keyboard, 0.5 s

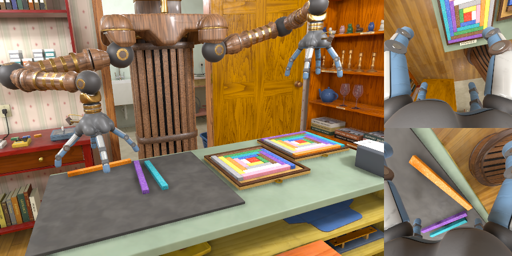R -356 372 931, 0 100 0, 89 0 46, 195, tips 0 -137 159, 138 0 162, 0 138 162, -138 0 162. L 532 121 1233, 0 100 0, -59 0 -81, 195, tips 0 110 179, 110 0 179, 0 -110 179, -110 0 179. Camera 418, -1 27 96, 100 4 0

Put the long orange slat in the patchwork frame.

R> f21 thumb 0 6 3 index -5 0 3 middle 0 -8 3 ring 8 0 4
